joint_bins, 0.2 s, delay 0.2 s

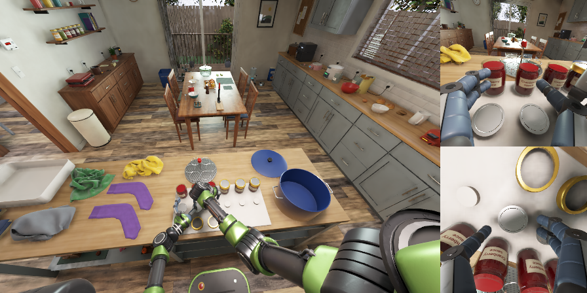R joints -35 17 69 -39 -90 -84, 510 7 934, 0 0 -100, -51 86 0, 76, tips 0 -47 145, 12 46 147, -12 46 147. L joints 6 -16 78 103 -55 -25, 514 156 977, 98 -12 -13, -12 -99 1, 76, tips 0 47 145, 12 -46 147, -12 -46 147. Torso joints 826. Base. Camera 112 7 1834, 70 -9 -71, -11 -99 1

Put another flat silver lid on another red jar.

124 131 124 127 126 131 154 128 128 128 128 128 128 128 128 128 136 129 126 126 120 129 155 128 128 128 128 128 128 128 128 128 128 128 126 128
